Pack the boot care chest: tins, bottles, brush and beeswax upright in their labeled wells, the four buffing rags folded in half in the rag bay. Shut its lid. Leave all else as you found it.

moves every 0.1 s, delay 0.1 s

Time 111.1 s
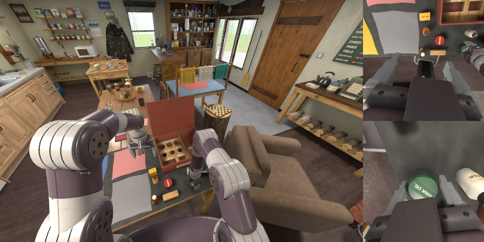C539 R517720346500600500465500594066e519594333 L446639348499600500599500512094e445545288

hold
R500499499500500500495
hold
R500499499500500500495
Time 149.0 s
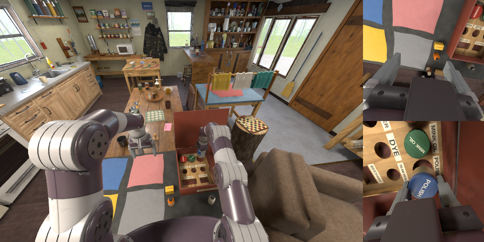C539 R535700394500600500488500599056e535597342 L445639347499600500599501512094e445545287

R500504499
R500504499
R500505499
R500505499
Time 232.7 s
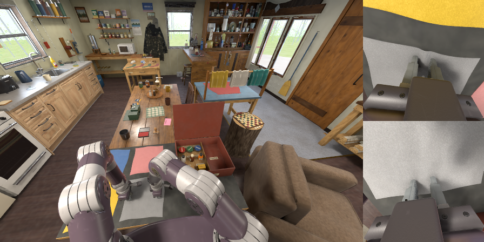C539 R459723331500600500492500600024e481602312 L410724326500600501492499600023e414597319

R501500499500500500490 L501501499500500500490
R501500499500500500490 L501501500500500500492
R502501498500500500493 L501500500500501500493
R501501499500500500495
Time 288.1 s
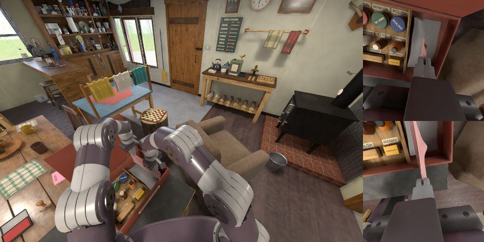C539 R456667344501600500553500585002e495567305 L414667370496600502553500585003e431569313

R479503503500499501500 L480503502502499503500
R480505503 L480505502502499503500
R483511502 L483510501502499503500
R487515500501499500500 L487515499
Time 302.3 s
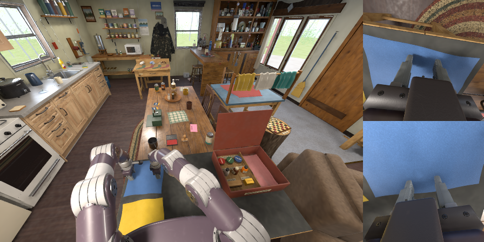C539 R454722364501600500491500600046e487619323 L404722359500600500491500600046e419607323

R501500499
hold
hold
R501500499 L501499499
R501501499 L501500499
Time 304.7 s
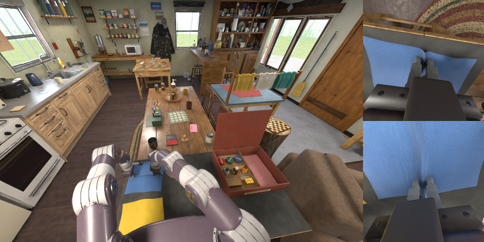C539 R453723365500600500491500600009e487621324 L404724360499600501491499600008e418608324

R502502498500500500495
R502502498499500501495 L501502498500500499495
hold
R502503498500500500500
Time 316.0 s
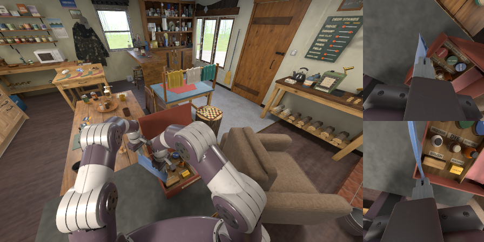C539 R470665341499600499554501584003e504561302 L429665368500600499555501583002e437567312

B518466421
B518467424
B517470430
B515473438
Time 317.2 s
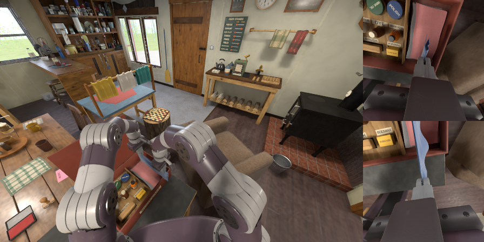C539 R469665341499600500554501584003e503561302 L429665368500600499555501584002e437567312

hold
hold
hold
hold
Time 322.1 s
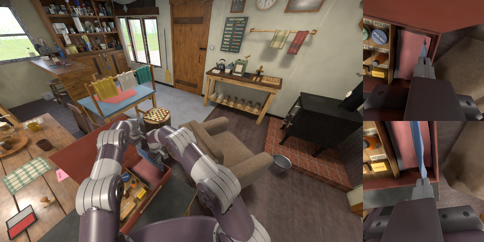C539 R459678362500600500554500584003e494581317 L418678388491599505554500584002e434588325

R503521502 L503521501
R502521500 L502521501
R501521498 L501521499
R498520494 L498520495
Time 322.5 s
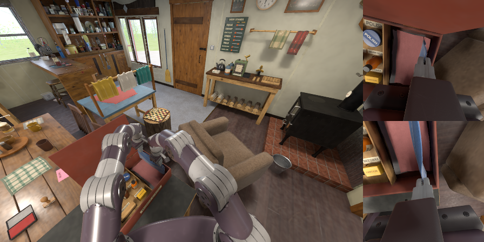C539 R460687363500600500554500584003e493587319 L419687389492600505554500584002e434594327

R495519490 L495518490
R493516487 L493515487
R492514485 L491514485
R492514485 L491514485
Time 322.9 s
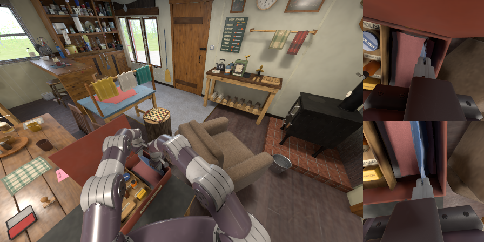C539 R457695359500600500554500584003e490592318 L416695385492599506554500584002e432596327

R492514485 L492514485
R493515487 L492514487
R494516487 L493516487
R494517488 L493517488
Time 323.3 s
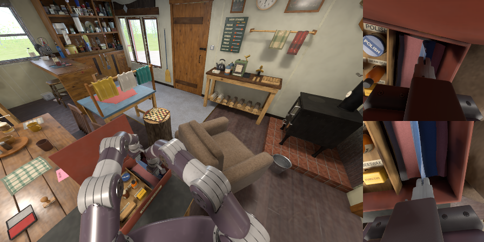C539 R453702354500600500554500584003e486596317 L413702380492600506554500584002e429598326

R494517488 L493517489
R494518489 L494518489
R495517489 L494517490
R496515490 L495515490
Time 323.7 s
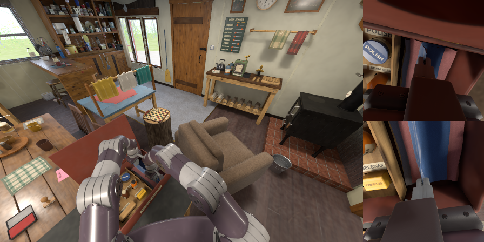C539 R450710349500600500554500584003e483602315 L410710375492600505554500584002e427602326

R497512492 L496510493
R499507495 L498506495
R500504496 L499504497
hold
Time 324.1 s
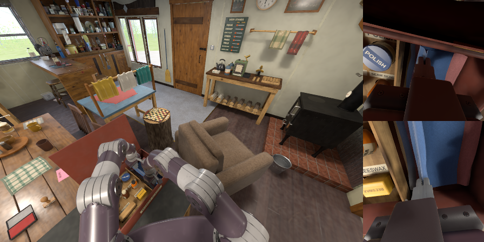C539 R449714347500600500554500584003e482605315 L408714373492600505554500584002e425604326

hold
hold
R502497500 L502497500
R503495501 L502495501
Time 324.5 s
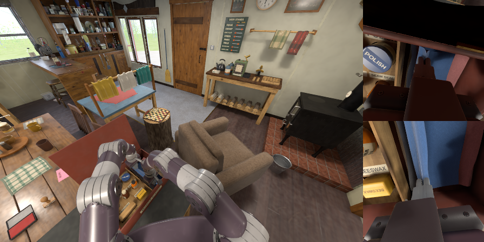C539 R449715346500600500554500584003e482604315 L408715373492600505554500584002e425604326

R504492502 L503491502
R505488503500500499500 L504487504
R506483506 L505482506
R506480508 L506479507
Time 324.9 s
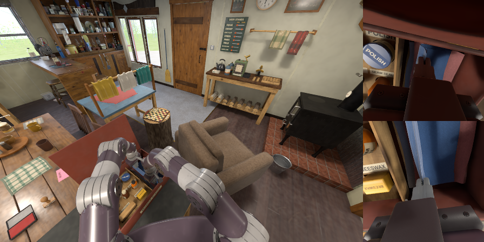C539 R450710348500600500554500584003e483601315 L409710374492600506554500584002e427601326

R507479508 L507478508
R507478507 L507478508
R506478508 L507478508
R507479508 L507478508
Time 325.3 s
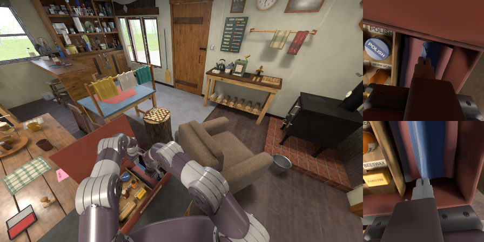C539 R452701352500600500554500584003e486594316 L412701378492599506554500584002e429596325

R508479509 L508479509
R508480510 L508480510
R509483512 L510482512
R511485514 L511484514
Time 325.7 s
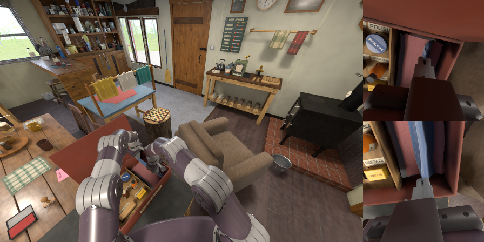C539 R456693357501600500554500584003e490589317 L415693383492599506554500584002e431593325

R512487515 L512488515
R512489516 L512489515
R510491514 L511491513
R509493511 L509493510
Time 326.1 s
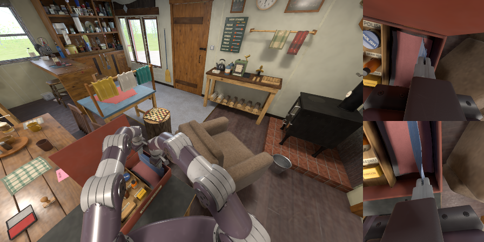C539 R460689363501600500554500584003e493588320 L419689389491599505554500584002e434595327

R506495507 L507495507
R504497504 L504496504
hold
hold
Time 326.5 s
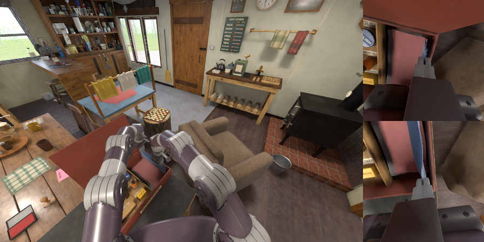C539 R462688366501600500554500584003e494588321 L421687392491599505554500584002e435596328

L501499499
hold
hold
hold
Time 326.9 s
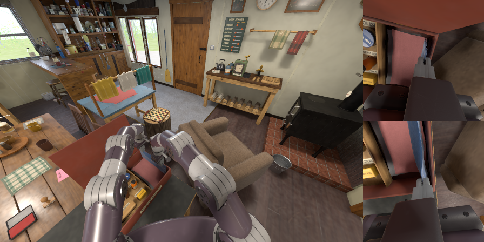C539 R462688366501600500554500584003e494588321 L421687392492599506554500584002e435596328

hold
hold
hold
hold
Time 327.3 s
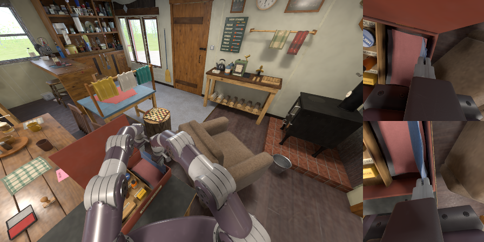C539 R462688366501600500554500584003e494588321 L421687392492599506554500584002e435596328

hold
hold
hold
hold
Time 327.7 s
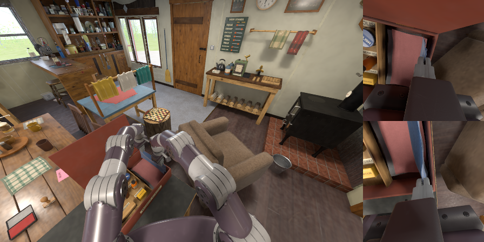C539 R462688366501600500554500584003e494588321 L421687392492599506554500584002e435596328

hold
hold
hold
R501500499 L501500499
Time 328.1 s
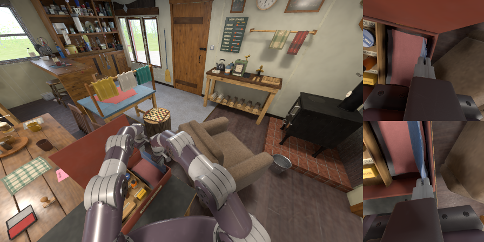C539 R462688366501600500554500584003e494588321 L421687392492599506554500584002e435596328

R501502499 L501502499
R501505499500501501500 L501505498
R500507498 L501507498
R499510496 L500510496
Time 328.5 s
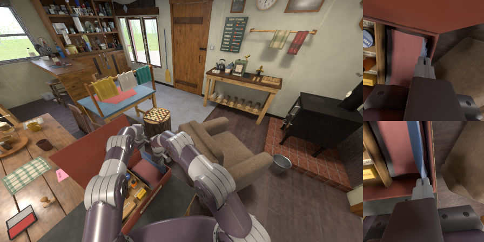C539 R462690365500600500554500584003e494589321 L421690391492599506554500584002e435598328

R498512494 L498512494
R496512492 L496513492
R495511490501500501500 L494511490
R494510488 L494509488
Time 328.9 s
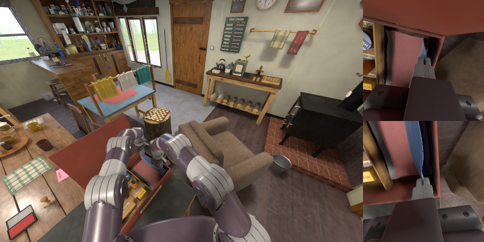C539 R460695363500600500554500584003e492592321 L419695389492599506554500584002e434599328

R494509488 L494508488
R494509488 L494509488
R494509489 L493509489
R494509489 L493509489
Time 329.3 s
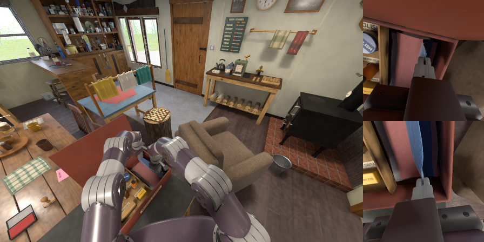C539 R456700358499600500554500584003e489594319 L416700384492599506554500584002e431599327

R495509489 L494509489
R495509489 L494509489
R494510489 L494509489
R494510489 L494509489
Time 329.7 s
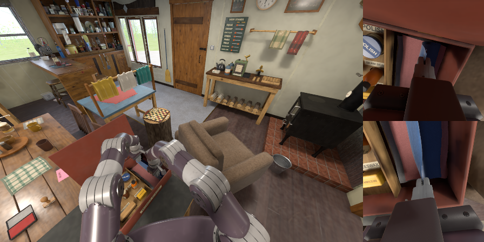C539 R453704354499600501554500584003e487597317 L413704380492599506554500584002e429599326

R495510489 L494510489
R495510489 L494510489
R495510489 L494510489
R495510489 L495510489
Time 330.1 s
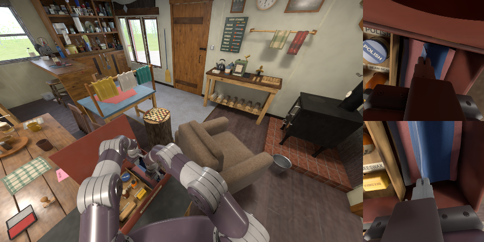C539 R451709350499600501554500584003e484600316 L410709376492600506554500584002e427601326

R495510489 L495510490
R496508491 L495508491
R497506493 L496506493
R498504495 L498503495
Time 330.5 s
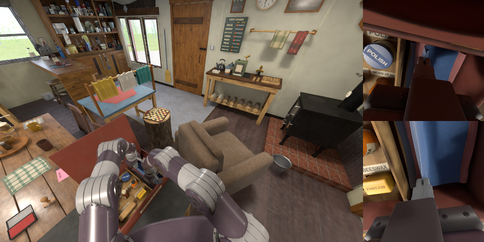C539 R448713346499600501554500584003e482603314 L408713372492600506554500584002e425602325

R499502497 L500501497
R500500498
L501499499
hold
hold
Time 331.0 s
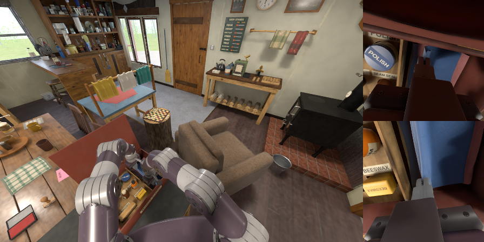C539 R448714346499600500554500584003e482603314 L407714372492600506554500584002e425603325

R501499499500500500519 L501499499500500500520
hold
hold
hold
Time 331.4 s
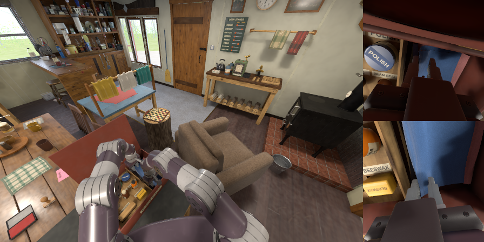C539 R448714345499600500554500584022e482603314 L407714372492600505554500584022e425603325

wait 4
R501495499 L500495499
R501491498 L499491499
R502484497 L499484499
R502478496500500499500 L499477498
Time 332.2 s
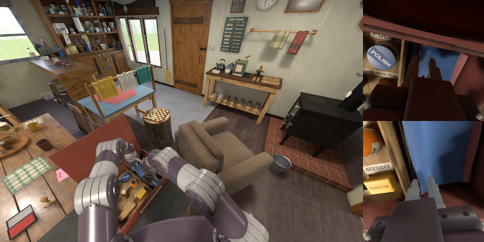C539 R448710345499600500554500584022e482600313 L407710371492600505554500584022e425600324

R502468498 L499467499500501500500
R502461498 L500461499499501499500
R503458498 L502458498498500498500
R504460497 L504460495498499497500
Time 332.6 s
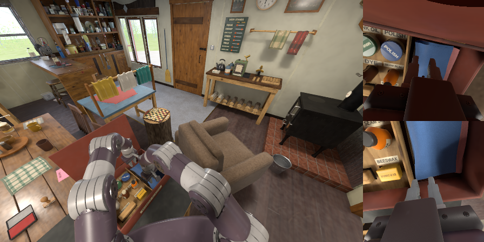C539 R448695344500600501554499584022e485588311 L407695371493600505555500584022e425589321

R507469497499495500500 L504469488498495497500
R509479496499490500500 L502479481498491498500
R511487495500488500500 L501486476499488499500
R512491494500487499500 L501490473499486499500
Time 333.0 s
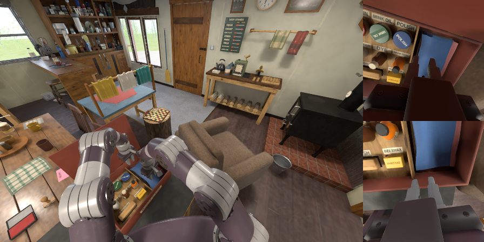C539 R451685343500600500544500590022e488580308 L407686365496600503545500590022e425579316

R512493493500486499500 L502492470499485499500
R511493492500485500500 L503494469499485499500
R511494492500485500500 L504494468499486499500
R511494493500486500500 L505494469500486499500
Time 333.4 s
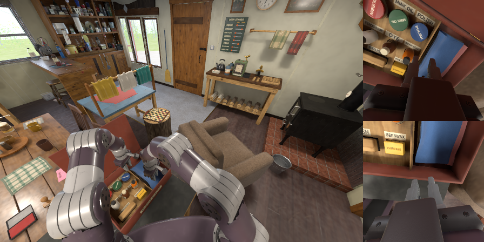C539 R456683340500600500524500597022e491575307 L408683352497600501525500597022e425572310

R510494493500486500500 L506494469500486499500
R509494493500486500500 L506493469499486499500
R508494492500486500500 L506493468499486499500
R507494493500487500500 L507494469499486499500
